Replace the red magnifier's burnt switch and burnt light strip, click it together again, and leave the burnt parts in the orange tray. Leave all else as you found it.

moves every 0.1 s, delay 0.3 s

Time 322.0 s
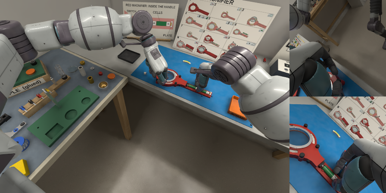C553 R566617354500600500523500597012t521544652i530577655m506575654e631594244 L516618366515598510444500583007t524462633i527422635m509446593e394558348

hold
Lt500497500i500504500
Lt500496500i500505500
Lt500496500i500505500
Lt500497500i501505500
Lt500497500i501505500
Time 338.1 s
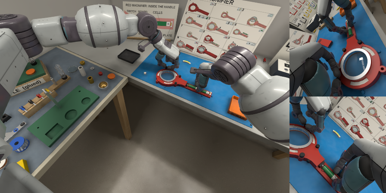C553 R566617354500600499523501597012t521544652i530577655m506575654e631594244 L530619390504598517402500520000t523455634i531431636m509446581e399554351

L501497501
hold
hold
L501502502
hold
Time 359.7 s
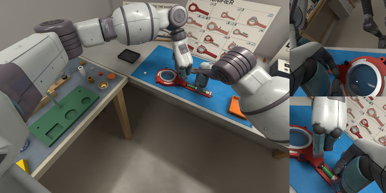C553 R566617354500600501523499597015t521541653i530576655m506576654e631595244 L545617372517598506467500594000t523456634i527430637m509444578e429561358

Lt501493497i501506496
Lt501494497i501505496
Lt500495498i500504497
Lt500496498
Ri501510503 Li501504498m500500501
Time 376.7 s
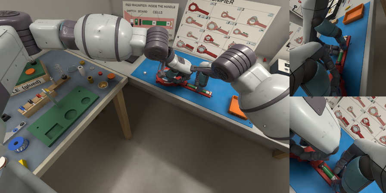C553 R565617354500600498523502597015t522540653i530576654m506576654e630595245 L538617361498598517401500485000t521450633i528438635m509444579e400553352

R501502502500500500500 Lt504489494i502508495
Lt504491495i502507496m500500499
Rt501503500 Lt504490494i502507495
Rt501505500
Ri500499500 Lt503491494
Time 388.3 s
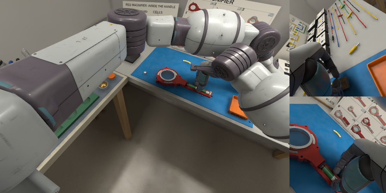C553 R565617355499600497523503597015t521541654i529576655m506576654e630595246 L626615352506598516407500536000t524457633i527430637m509445582e488552354

Rt502502499 L500507503
L501505503
Ri499499500
hold
hold
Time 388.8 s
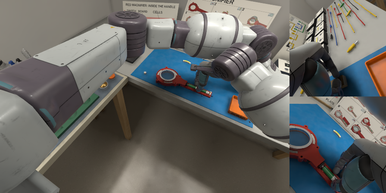C553 R565617355499600497523503597015t521540653i530576655m506576654e630595246 L626618352506598516407500536000t524457633i527430637m509445582e488554353

hold
Rt503503500
L501502502
hold
Ri500499499
hold
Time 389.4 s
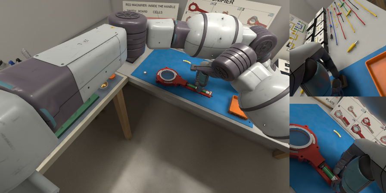C553 R565617355499600497523503597015t521540653i530575655m506576654e630595246 L626618352506598516407500536000t524457633i527430637m509445582e488554353

Rt503503501 Lt500497499i501505497
Lt500498499i501504498
Lt500499499i500501499
Rt503503500i501499500 Lt500500499i500499501
hold
Lt500501500i500498500
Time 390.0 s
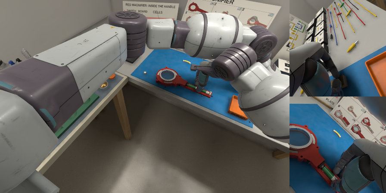C553 R565617355499600497523503597015t521540653i530576654m506576654e630595246 L626618352506598516407500536000t524457634i527431636m509445582e488554353

Lt500503500i499496499m500500503
Lt501506501i499492499m500501506
Li499493499m500500507
Ri499498500 Lt500503500m500500506
Lt500500499m500500504
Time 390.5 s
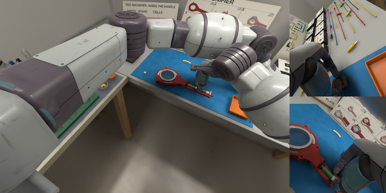C553 R565617355499600497523503597015t522540654i530576655m506576654e630595246 L626618352506598516407500536001t524458633i527429637m509445583e488554353

L501501502t500499500
L501495502m500500502
Rt502503499 L499489503
L492484509499500500500e491489505
L483483516e483488508
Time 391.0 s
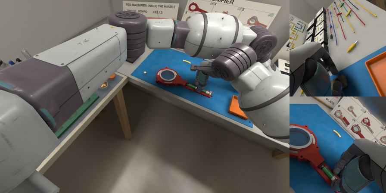C553 R565617355499600497523503597015t521540654i530575655m506576654e630595246 L626617352506598516407500536008t524462633i526422636m509446592e488553353

Rt502503500i500499499 L471487525497500501500e472495509
L461494532496500502500e465500510
L454499538496500502500e460501510
L452502540496500502500e458503508
L451502541496500502500e459504506
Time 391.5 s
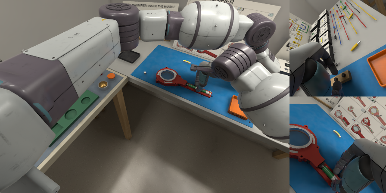C553 R565617355499600497523503597015t522540653i530575655m506576654e630595246 L616609359506599514407500536007t524461634i526422636m509446593e476550358

L450503540496500502500e461504505
Ri501499500 L450503541496500502500e463503503
L451503541496499502500e466502502
L450502539495497502500e465501501
L448503534495494502500e461500500
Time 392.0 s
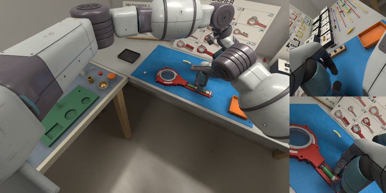C553 R565617355499600497523503597015t521540653i530576654m506576654e630595246 L592608377504599509407500536007t524461634i526422636m509446593e458551361

L445503527496487501500e450497498
R501515501 L444503517497479501500e439495494
R501511498502500499500i499499500 L450503503498472501500e437491491
R501507496503499498500 L460502491498468501500e442486489
R501502497 L470502482499468500500
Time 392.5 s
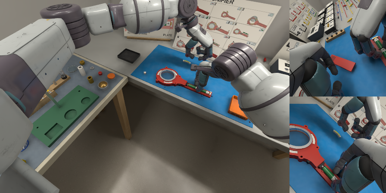C553 R565617354499600497523503597015t521540653i530576655m506576654e630595245 L563608394502600502403501526007t524461634i526422636m509446593e435551361

R501498499i500497499 L478500477499469499500e462501488
R493497505502494502500 L480501475499470500500e471508489
R482496512503485504500t499500500i500496499 L479501476500470500500
R483499512503485504500i500499500 L481500478500471500500
R492504506502492502500t498499500i500501500 L483501479500473500500
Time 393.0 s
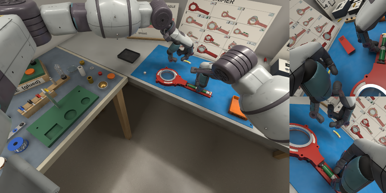C553 R565616353501600499522501598014t524542653i530577655m506576654e630595243 L542609388500600500405500470007t524461634i526422636m509446593e407547354

R499508501t498498500 L486502482500477501500
R501510500 L488502485500482501500
R501513501t499498500 L492503490500487501500e499501500
R501516501t499497501 L495507495500492501500e502500501
R502517501t499497501 L499508500
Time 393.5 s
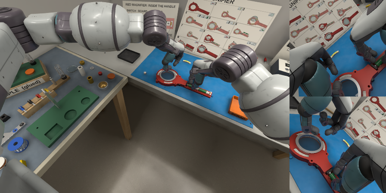C553 R559617357496600503505497600013t522542653i530575654m506576654e630596244 L531608376501600500434501425007t524461634i526422636m509446593e398551350

R502517501t499496501 L501506501499499501500
Rt499495502 L501503502
hold
Rt499495502
Rt498494502i500500501 Lt500502502i500498503m500500502
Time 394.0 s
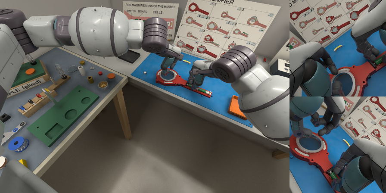C553 R559617357496600503505498600013t522543652i530576654m506576654e630596244 L529610373500600501442501418007t524461634i526422636m509446593e398551351

Lt500511511i498487513m499502514
Rt498493502 Lt500528519i499468519m498484541
Lt501539517i502456513m497447556
Rt498492503 Lt500536509i505463504m498434545
Lt498525501i505480499m499445521
Ri501501500 Lt497512498m500472502
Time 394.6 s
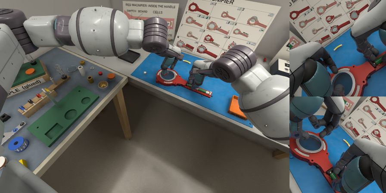C553 R559617357496600503505498600013t522542653i530575655m506576654e630596244 L529610373500600500442500418039t524480649i524398653m507441621e398551351

Rt498491502 Lt497506498m500485500
R502518501
Rt498490502i500501499
Lt500501500
Rt499490502i499500500
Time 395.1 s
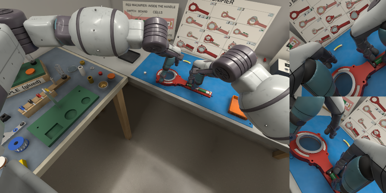C553 R559616358496600503505498600013t521543653i530576655m506576654e630596245 L529610373500600500442500418119t522512653i530370653m506375654e399551351

Rt499489502
hold
Rt499489502
Rt499489502
Rt499488502
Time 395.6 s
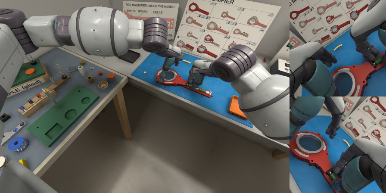C553 R559617358496600502505498600014t521542653i530576655m506576654e630596245 L529610373500600500442500418119t521514652i530370653m505370655e398551351

R502519500 L501507502
R502520500e501504493 L500513503499501501500
R502522500 L500516503
R502523500 L501516502
L501514502
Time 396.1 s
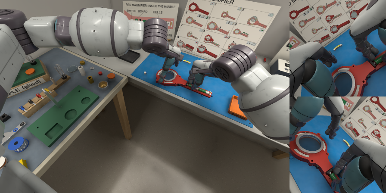C553 R559617358496600502505498600014t521541653i530576655m506576654e630595245 L529612373500600500442500419119t521514652i530370653m505370655e399552351

Rt498488503 L501511503
L501509503
Rt498487503 L501507503
hold
hold
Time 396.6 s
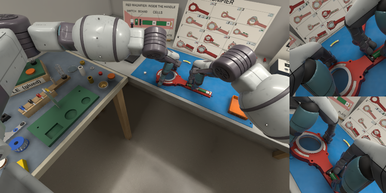C553 R559617358495600502505498600014t522541653i530576655m506576654e630595245 L529618373499600500442499419119t521514652i530370653m505370655e399554351

R502524500 Lt500497501i500504501m500501500
R502525500t498486503 Lt500494501i500508501m500504499
R502526500 Lt500491501i500510501m500508500
L502503502t500490501i500501501m500510500
Lt499500500m500511500
Lt500494501i500509501m500502500
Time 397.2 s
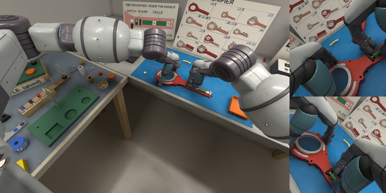C553 R560617358495600502505498600014t521541653i530576655m506576654e630595245 L529618374499600500442500419115t522509653i530374654m506373654e399555351

Lt500480503i500520503m501506501
Rt498485503 Lt501465502i500527502m501510500
L501501502t501462502i499527503m501513501
L501499502i499527502
L501497502
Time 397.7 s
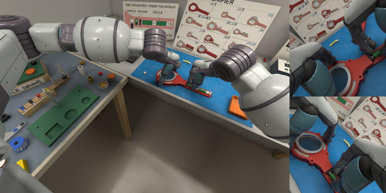C553 R559617358495600502505498600015t522541653i530576655m506576654e630595245 L529619374500600500442500419109t521506653i530376654m505376654e399555351

L501497502t502463501
Rt498486503 L501497503
L501497503
hold
hold
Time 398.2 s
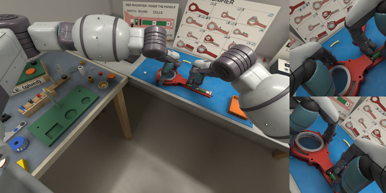C553 R560617358495600502505498600015t521541653i530576655m506576654e630595245 L529616374499600500442500419108t521506653i531377654m505377655e399554351

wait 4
L502503503
hold
hold
hold
R504517498t499481503i500504500m500504500 Lt502469502i498521502m501509500
R507508496t499476503i500507500m500508500 Lt502476502i498517502m501507500
R514499488501498500500t498470502i500511500m500511500 Lt502481502i498514502m501506500
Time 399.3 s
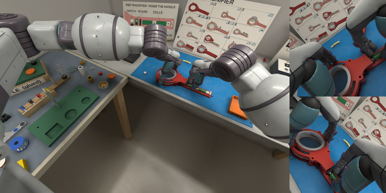C553 R560617358495600502505498600015t521541653i530576655m506576654e630595245 L529615374499600500442499419108t521506653i531377654m505377655e399554351

R522491478502495500500t497474500i500508500m500508500 L501500501t501483502i498512502m501505500
R529484469503493501500t500500499 Lt501485502i499511502m501504500
R533486462502491502500t501513499e530481449 Lt500487502i499510502m501503500
R536492460501489502500t501515499e530478442 Lt500488502i499509502
R538496460501489502500t501510499e526478439
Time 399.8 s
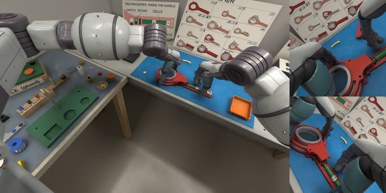C553 R566614350496600503500497600053t520513655i530587655m506587654e634593237 L529616373499600499442499419109t522506653i530377654m506377654e398554349

R538497460501489502500t500504499e522477438 Lt500489502m501502501
R537497459501489502500e519474438 Li499508501
R537497459501489502500e516471438 Lt500489502
R537498459501489502500e512469440 L500500500
R537498459501489503500e508466442 L500496500t500490502m500502500
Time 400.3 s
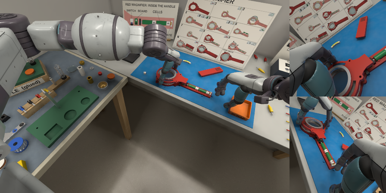C553 R587610327492600506479493597038t521529653i530587655m506587654e651580200 L529616373499600500442499419110t522507653i530377654m506377655e398554350

R538498459502489503500 L501492500
R538498459502489502500 L511490501
R537498459501489502500 L522491503i499507502e522496510
R537498460501489502500 L534495506e533498513
R537498462502490502500 L542499507e542501514
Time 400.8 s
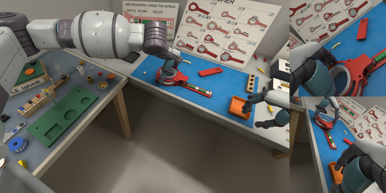C553 R607608305489599508459488591038t521529653i530587655m506587654e655561169 L531613374499600500442499419110t522507653i530377654m506377655e400553351

R533498465502491502500 L546500507
R529498469501491502500 L547500507
R524498474501493501500 L547500507
R519499479501494501500 L548501508e547502507
R514499484500495501500 L548501508e547500505
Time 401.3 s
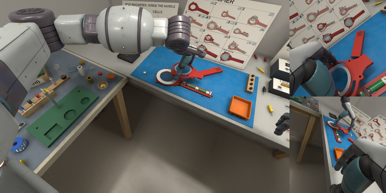C553 R623607287486598510445484582038t521529653i530587655m506587654e652545152 L550611377499600499442498419110t522507653i530376654m506377655e417553356

R510499489500497501500 L547501507e545501503
R506500495 L542503506t499490502m501502500e541502501
L537504506
R499500500 L529506505
L521510503
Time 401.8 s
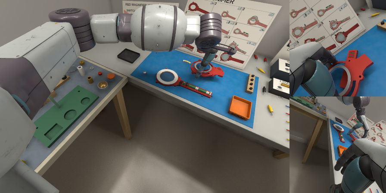C553 R631606278484598510439482577038t521529653i530587655m506587654e650536146 L578612381498600498442498419110t522507653i530376654m506377655e447554360

L511511502
L504510501
L500506501
L499502500501500499500
hold
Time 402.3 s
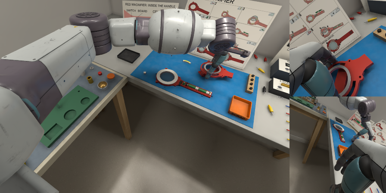C553 R631606277484598510439482577038t521529653i530587655m506587654e650536146 L588616383499600499442498419110t521507653i530376654m506376655e457556359

hold
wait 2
R500500499
R500499498 L499499498
R499499498 L499498498
hold
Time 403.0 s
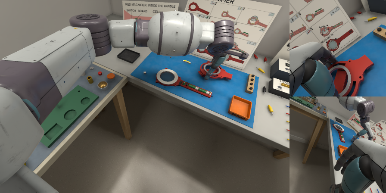C553 R631606277484598510439482577038t521529653i530587655m506587654e650536145 L588617383500600500442500419110t521507653i530376654m506376655e457558359

R500500499
hold
hold
Lt500495501i500504501m500501500
Lt499500500i500501500m500501500
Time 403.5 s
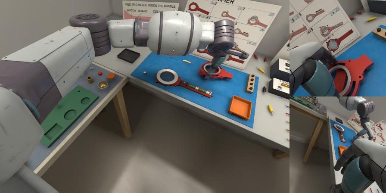C553 R631606277484598510439482577038t521529653i530587655m506587654e650535145 L587617382500600500442500419110t521507653i530376654m506376655e456557359

Lt500501500i500499500m500499500
hold
Lt501500500i500499500m500498500
Lt500501500i500499500m500498500
Lt500504499i500496499m500496500
hold
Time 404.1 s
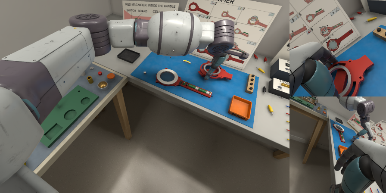C553 R631606277484598510439482577038t521529653i530587655m506587654e650535145 L587617382500600500442500419114t521509653i530374654m506375655e456558359

Li500498500
hold
hold
hold
hold
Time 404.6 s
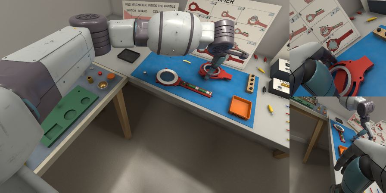C553 R631606277484598510439482577038t521529653i530587655m506587654e650535145 L587617382500600500442500419119t521513652i530370653m506371655e456558359

hold
L500497499
L500490499
L493486499e494490502
R500500500 L482486498e483489503
L468490495e470492503
L456495493
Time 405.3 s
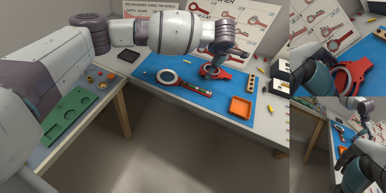C553 R631606277483598510439482577038t521529653i530587655m506587654e650535145 L587614382500600500442500419119t521513652i530371654m506371655e455555359

L448498492
L443500491
L441501491499500501500e443496493
L442502491e443495490
L447501492e448495488
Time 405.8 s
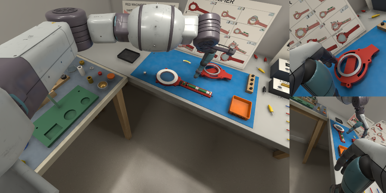C553 R631606277483598510439482577038t521529653i530587655m506587654e650535145 L569610379500600501442501419119t521513652i530371654m506371655e438554360

L453501492e454494488
L460501494
L467502495
L477503497
L487507498
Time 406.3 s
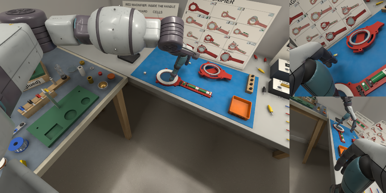C553 R631606277483598510439482577038t521529653i530587655m506587654e650535145 L540610374500600501442501419119t521513652i530371654m506371655e409552354

L495508499
hold
hold
hold
hold
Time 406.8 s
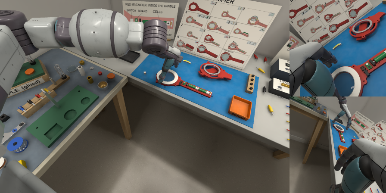C553 R631606277484598510439482577038t521529653i530587655m506587654e650535145 L529613373499600500442500419119t521513652i530371654m506371655e398552350

L499505499
L499510498501500499500
L500512499
L500509500
L500507500
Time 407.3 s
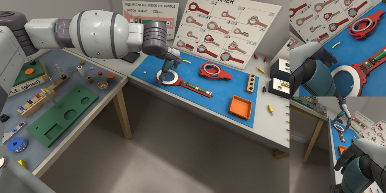C553 R631606277484598510439482577038t521529653i530587655m506587654e650535145 L529614372499600500442500419119t521513652i530371654m506371655e398552350

L500505500
hold
hold
hold
hold
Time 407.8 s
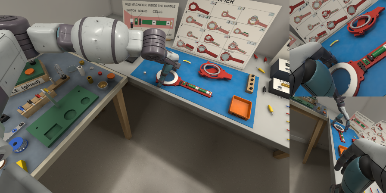C553 R631606277484598510439482577038t521529653i530587655m506587654e650535145 L529618372500600501442501419119t521513652i530371654m506371655e397555349

Lt500495501i500502500m500501499
Lt500491501i500505501m500505500
Lt500489501i500508501m500508500
Lt500489500i500509500m500510500
Lt500499500i500501500m501500500
Lt500497501i500501501m500499500
Lt500495502i500502502m500499501
Lt500495501i500504501
